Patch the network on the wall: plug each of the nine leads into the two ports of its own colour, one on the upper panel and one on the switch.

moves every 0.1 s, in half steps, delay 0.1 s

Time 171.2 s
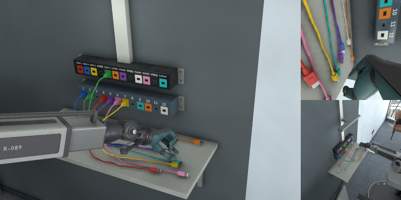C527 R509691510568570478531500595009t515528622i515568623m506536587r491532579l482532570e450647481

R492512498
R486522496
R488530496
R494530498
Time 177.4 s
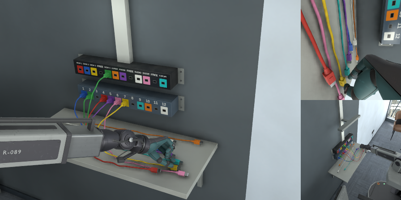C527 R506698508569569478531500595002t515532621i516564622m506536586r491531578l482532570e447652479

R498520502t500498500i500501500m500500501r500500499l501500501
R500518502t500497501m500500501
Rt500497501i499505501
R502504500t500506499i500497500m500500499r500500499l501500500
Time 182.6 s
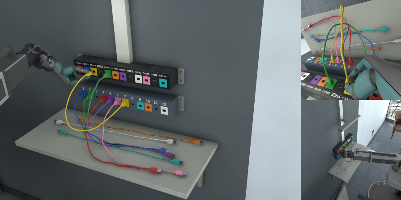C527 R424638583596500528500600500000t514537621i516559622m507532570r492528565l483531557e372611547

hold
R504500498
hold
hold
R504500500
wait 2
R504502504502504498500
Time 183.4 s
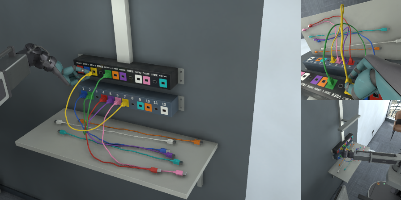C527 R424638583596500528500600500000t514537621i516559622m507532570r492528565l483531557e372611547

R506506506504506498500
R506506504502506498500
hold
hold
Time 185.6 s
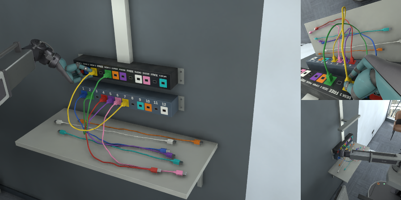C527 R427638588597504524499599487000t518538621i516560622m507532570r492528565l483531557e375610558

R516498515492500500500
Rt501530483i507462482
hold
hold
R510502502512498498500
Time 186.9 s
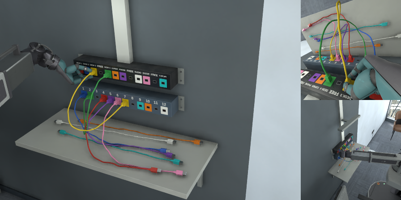C527 R426639587597500524501600499000t519536621i516563622m507532570r492528565l482531556e373612554

R452440498512510506500t499496500i499501500m500500503r500500503l501500504
R482420495520516513500t497492501i499503500m500502511r500501506l500500504
R516414487524520515500t496493502i499501500m500501508l500501507
R551426468526524515500m500500508r499502509l500500505
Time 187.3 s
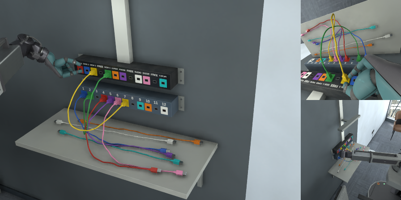C527 R417629585598503519496600507001t519533620i516566623m507533574r492528568l483531559e367602553

R568450452526524513500t498497501m500501506r499501504l500500506
R578474439526524513500r500501503l500500505
R582492431524522511500m499503505r500501503l500502506
R585506425522522509500l500501502
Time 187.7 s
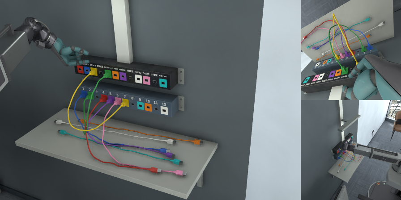C527 R429618575599511503488595527008t516528622i515567623m507534583r491530575l482531566e379589546

R585516423522520509500l500501502
R583522425520520509500m500501501l500501502
R581526425520520509500
R580528427520520509500
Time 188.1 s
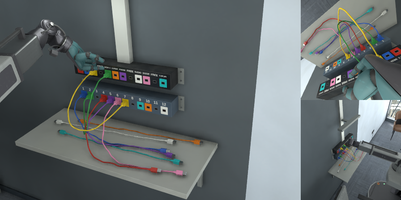C527 R446620559598518491487589544009t516528622i515567623m506536586r491531578l482532569e394590532

R580530427522520509500
R580532429522522509500l500500501
R578534431522522509500
R578540433524522509500
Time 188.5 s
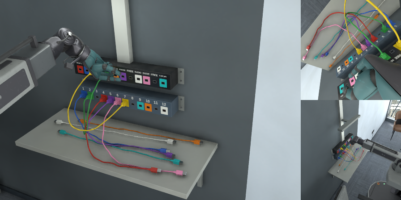C527 R462627543594527480490580559009t516528622i515567623m506536586r491531578l482532570e408594518

R578548433526524509500
R572558436526526507500
R566566442526524507500
R562576446524524507500
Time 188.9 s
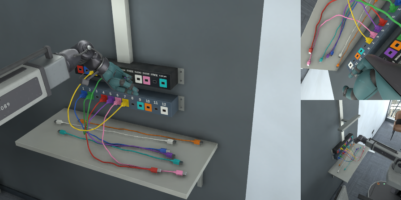C527 R478637529588537470497568573009t516528622i515567623m506536586r491531578l482532570e422600506

R560582450524524507500
R553586456522522507500
R551590456522522507500
R549592456522522507500
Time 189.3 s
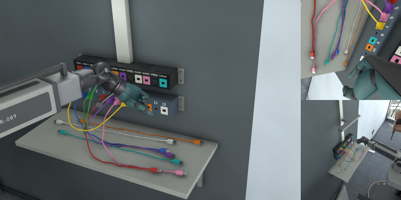C527 R490654518580547462507554584009t516528622i515567623m506536586r491531578l482532570e433613497

R549590458524524507500
R549590460524524507500
R549590460522522505500
R549590460522522505500
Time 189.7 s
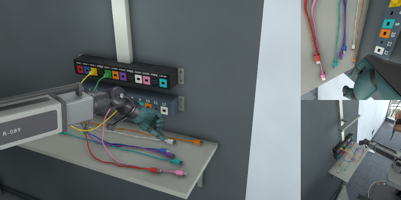C527 R500673508571557458520541589009t516528622i515567623m506536586r491531578l482532570e443628489

R547584462522522507500
R537568469518518507500
R525546479512512504500
R512524490
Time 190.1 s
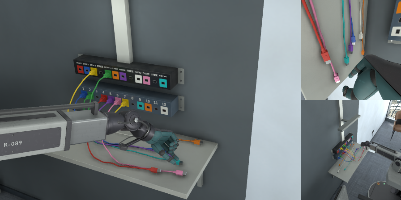C527 R509691500562566457532528590009t516528622i515567623m506536586r491531578l482532570e452642483

R504508498502502500500
hold
hold
hold
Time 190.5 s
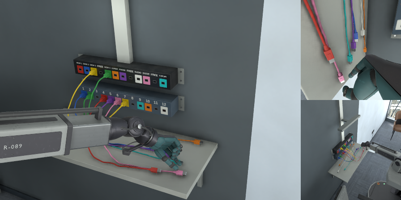C527 R511694499560567457535526590009t516528622i515567623m506536586r491531578l482532570e454644482

hold
hold
R498500502
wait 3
R500504500508498498500
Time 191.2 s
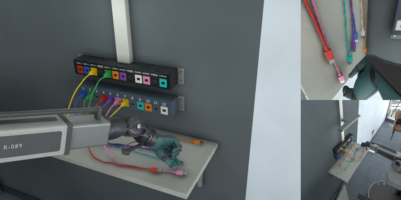C527 R510694499560567457535526590009t516528622i515567623m506536586r491531578l482532570e453644482

R500508498516496497500
R500510496522494497500
R500512498524494497500
R498512498522494497500
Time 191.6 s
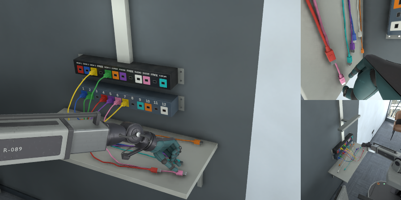C527 R510696499563571467532514594009t516528622i515567623m506536586r491531578l482532570e452646477

R500508498518494497500
R500504498512496496500
R500504498510498496500
R500504500508498498500
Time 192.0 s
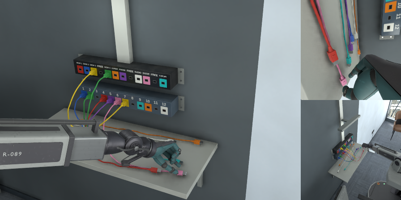C527 R510697498566572478529502596009t516528622i515567623m506536586r491531578l482532570e451650471

R500504502506498500500
R500504502506498500500
R500504500508498498500
R500504500508498498500
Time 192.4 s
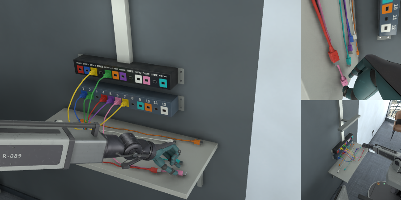C527 R510698499566573483528497596009t516528622i515567623m506536586r491531578l482532570e451651469

R500504500506498498500
R500504500506498498500
R500506500506498498500
R502504502508498500500
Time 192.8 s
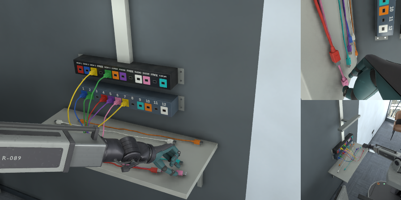C527 R510699498568572487527492596009t516528622i515567623m506536586r491531578l482532570e451653467

R502504502508498500500
R500504502506498498500
R500504500506498498500
R500504500506498498500
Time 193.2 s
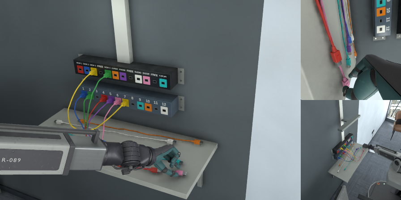C527 R510699499569572492525487596009t516528622i515567623m506536586r491531578l482532570e451655465

R500504502506498498500
R500504502506498500500
R500506502506498500500
R502508502506500498500
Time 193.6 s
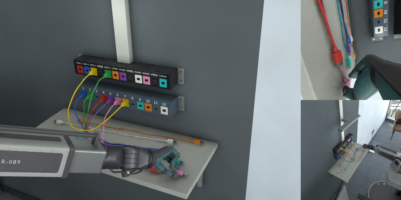C527 R510700499569572496524482595009t516528622i515567623m506536586r491531578l482532570e451657463

R502508502506500498500
hold
hold
hold
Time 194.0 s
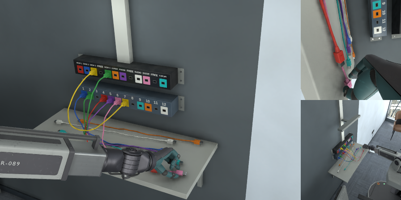C527 R510701499570572498524479595009t514528621i515567623m506536586r491531578l482532570e451659462

Rt501501501i500498500
Rt501504500i500496499
Rt502505499i501494499r500500499
Rt502513496i502487497m500498496r500499496l501499497
Rt503519493i503481495
Rt502515495i502485496m500498496r500499496l502499496
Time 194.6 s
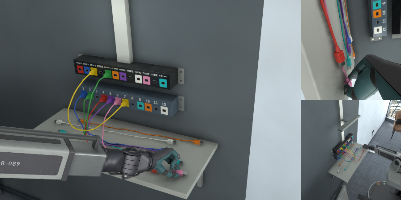C527 R510701499570572498524479595000t515533621i516561622m506536586r491531577l482532570e451659462

Rt502510496i502489497m500498496r500499496l502500496
Rt501508497i501491498m500499496r500499496l502500496
Rt501504498i501495499m501499496r500499496l501499496
Rt501502499i500497499m501499496r500499496l501499496
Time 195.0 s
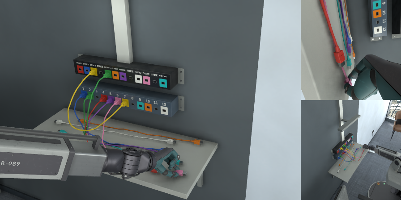C527 R510701499570572499524479595000t515534620i516560622m506533580r492530573l483531564e451659462

Rt501500500i500499500m500499496r500499496
Rt501500500i500501500r500500496l500501499
Rt500502500i500498500m500500499r500501498l500501501
R502502506498498500500t500503500i500497499m500501501l500501503
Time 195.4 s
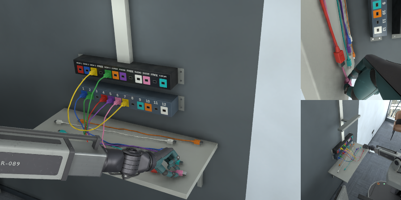C527 R510701499570572499524479595000t515533621i516561622m507532576r492529569l484530560e451659462

R502504508490498502500i500496499m500501502r500501500
R502506508482498505500t501504500l500500503
R504506508478500507500
R504506508476500507500m500500501
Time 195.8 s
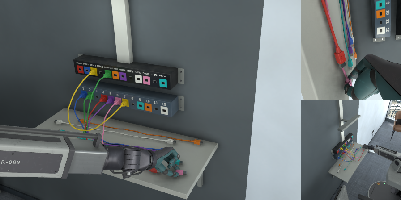C527 R510702500569573495523486596000t513533621i516561622m507533577r492530570l483531562e452658465

R504506506480502505500r499500500
R504506502488502504500t503503499
hold
R502504502
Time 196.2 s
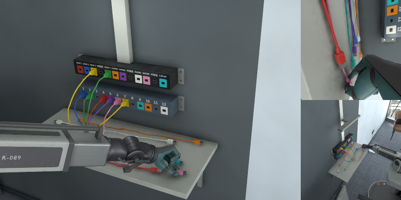C527 R511702500566574484524499597000t513534621i516561622m507533578r492530570l483531563e453655470

hold
hold
Rt503506499i500495499m500500501
Rt504512496i502488497m500501500
Rt505520492i503481494m500500498r500500496l501500499
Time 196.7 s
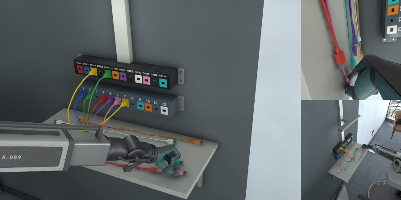C527 R511702501566574484524500597000t514534621i516560622m507533578r491530571l482531563e453655470

Rt505521491i503480493m500499496l501500497
Rt505523491i504478492m500499496l501500497
Rm500499496r500500496l501500497
R502502502m500500496r500500496l501500498
R500484504500494500500m500500496l501500498
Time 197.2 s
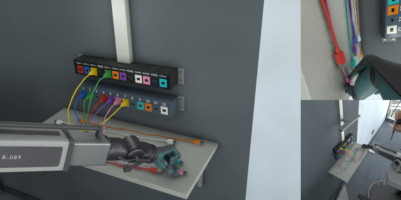C527 R511702501566574484524500597000t514535621i516559622m507533573r492530567l483531559e453655470

R496464510500488500500r500499497
R487444520500478500500
R483432529500468500500
R479430535500462502500
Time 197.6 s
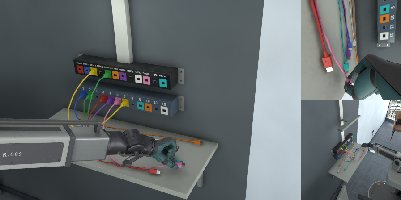C527 R509694504567574491513500599000t514535621i516559622m507533570r492529564l483531557e453649469

R477432539500460502500
R475434543500462502500
R474434547502462500500
R472436551502460502500
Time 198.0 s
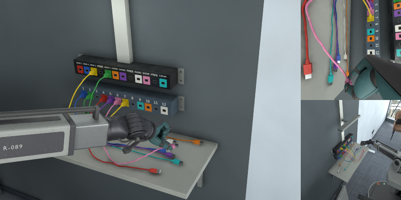C527 R503680512566574509486501599000t514535621i516559622m507533570r492529564l483531557e455637469

R470438553500460502500
R470440553500462502500
R468440553500462502500
R470442555500462502500
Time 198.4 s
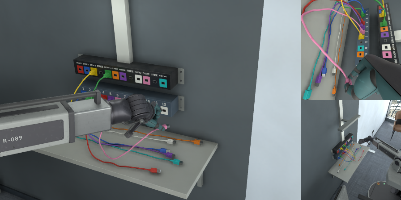C527 R497667524561575526459501591000t514535621i516559622m507533570r492529564l483531557e458626473

R472444557500462502500
R472444557502460502500t506523490i504479492
R470442557502460502500
R470442553500462502500
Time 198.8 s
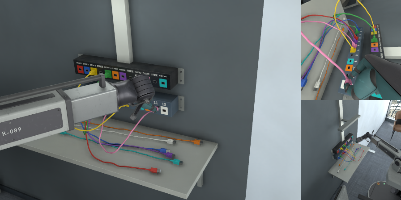C527 R490655536551575542435501576000t515535622i516559622m507533570r492529564l483531557e463616481

R468442549500462502500
R468442547500462502500
R470446547500464502500
R483460545500472502500
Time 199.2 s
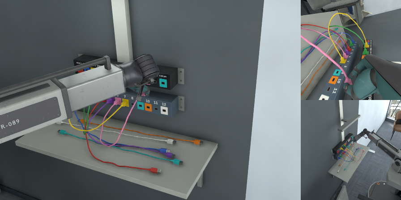C527 R483642546537576554417501556000t516535622i516559622m507533570r492529564l483531557e468605491

R495474540500482502500t503523490
R501488524
R502496510
hold
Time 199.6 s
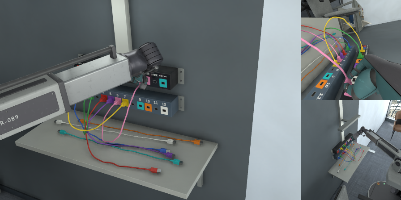C527 R481637553530576557412500547000t516535622i516559622m507533570r492529564l483531557e472600499

hold
hold
R502502502500498496500
R504502502500496492500
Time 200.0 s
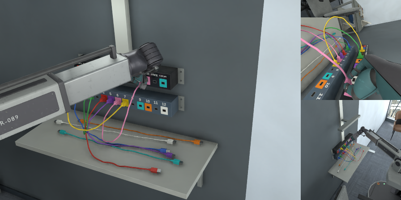C527 R481638553530576557412500547000t516535622i516559622m507533570r492529564l483531557e472600499

R504502502500496492500
R502500502500498494500
R502500506500498496500
R504500510
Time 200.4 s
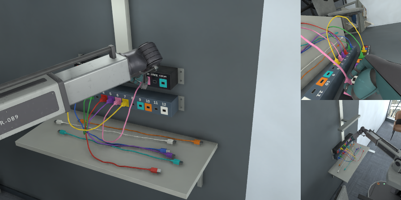C527 R482638553533574558411505545000t516535622i516559622m507533570r492529564l483531557e471600500

R506500512
R506500510
R506500510
R506500510
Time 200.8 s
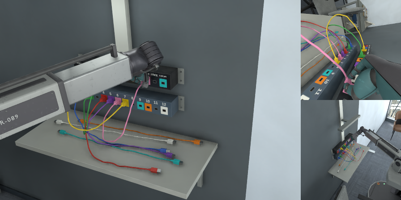C527 R482638555533574558410505544000t516535622i516559622m507533570r492529564l483531557e472599502

R504502508
hold
R502502504
hold
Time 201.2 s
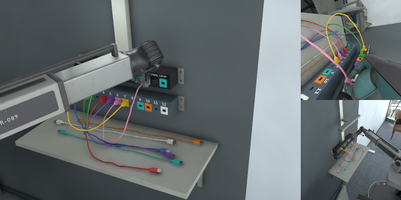C527 R483638556533574558410505544000t516535622i516559622m507533570r492529564l483531557e472599503

hold
R508502508496494496500t503532483i505470486
R512502512494488492500t504535480i506466484
R514502514496486494500i506466483
R513504516496486496500
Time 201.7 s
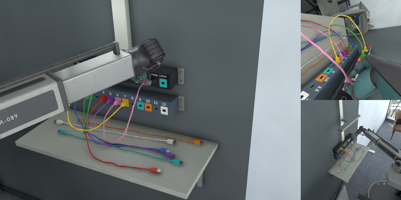C527 R484637556532575558408509539000t517536621i517560622m507533570r492529564l483531557e474599504

R515504521496488496500i506464482
R515504523498490496500
R513504518500494496500
R512506514500498498500t501531483
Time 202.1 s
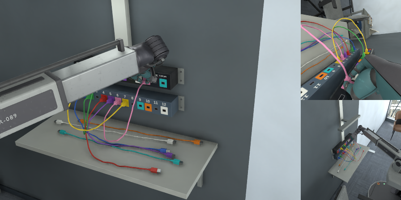C527 R485637558529575559406512531000t520538620i517561622m507533570r492529564l483531557e477598508

hold
hold
R504506508504512502500
R498506502506520506500t500524488i505470488
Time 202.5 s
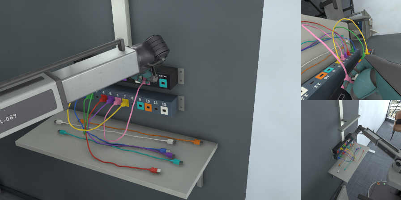C527 R485637558529575559406512531000t520538620i517561622m507533570r492529564l483531557e478597509

R496504500506522506500t500509497i501490498
R498504500504518506500t501501499i500501500r500501500l501500500
R498502502504512504500t503501499i501502500r500501500l501500500
R498500500502506502500t502501499r500499500l500500501
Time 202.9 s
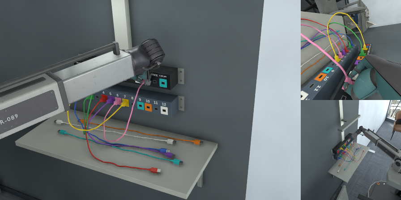C527 R484638557534575557410507544000t518535621i516562622m507533570r492529564l483531557e474599505

R492488490t502501499i500502500r500499500l499500500
R487474474500504500500t502500499i499503500l499500500
R486464452500510502500t502499499i500503500l501500500
R492466438502520502500t500497500i500502500m500500503r500501503l501500504
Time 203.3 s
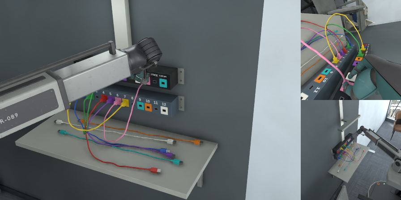C527 R482634554535574557412506547000t520535620i516564622m507533570r492528565l482531557e471597502

R508484436502528504500t497494501i499503500m500501510r499500504l501499506
R520504443502534506500t496495502m500501507r499502509l500501509
R528518449502536506500t496496501m500503511l500501505
R530526451502538506500t497498501r500502506l500501504
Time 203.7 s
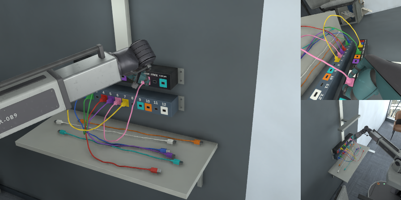C527 R484632540544575550423502564006t517529621i516567622m507533578r492529572l483530563e465595488

R528534453500538506500m499502507r500501503l500501502
R528542453500538506500r500501504l500501506
R523546455502538504500m500501502
R521552457502538504500m500501502l500501504
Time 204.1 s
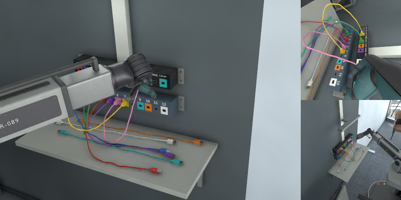C527 R490639530552577537443498582009t515528622i515568622m506536585r492531577l482532568e462601479

R517556459500536504500
R513560462500536506500
R509562464502538506500
R505566466500538504500
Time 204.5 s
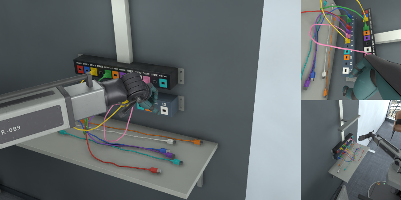C527 R494652521557579524467495594009t515528622i515568622m506537587r492532579l482532570e456610472

R499566468500538504500
R495568470500538504500
R493570470500538504500
R491572472500536504500
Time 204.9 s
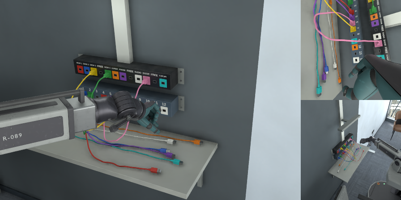C527 R494666513559580508495494600009t515528622i515568622m506537587r492532579l482532570e449621469

R491576474500536504500
R491578476500538504500
R491576478500538504500
R491572480500536502500
